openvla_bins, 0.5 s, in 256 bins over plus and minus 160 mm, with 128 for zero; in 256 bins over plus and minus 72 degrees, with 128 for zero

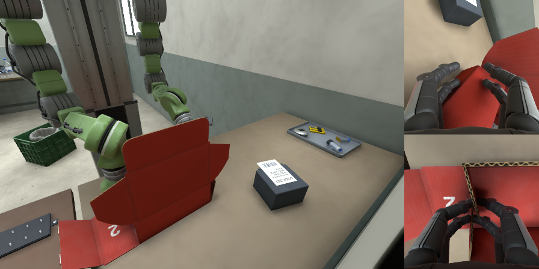R -201 222 521, 0 87 50, 80 -30 52, 0, tips 18 2 143, 18 15 144, -18 6 141, -18 -7 141. L 16 95 599, 47 85 -24, -4 -25 -97, 44, tips 18 30 147, 18 -30 147, -18 -32 147, -18 30 146. Base. Camera 488, 1 -87 -50

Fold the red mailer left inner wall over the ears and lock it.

128 128 128 128 128 128 0 128 128 128 128 128 128 128 128 128 128 128 128 111 138 120 165 183 115 89 128 128 128 128 128 128 128 130 127 128 128 128 128 128 128
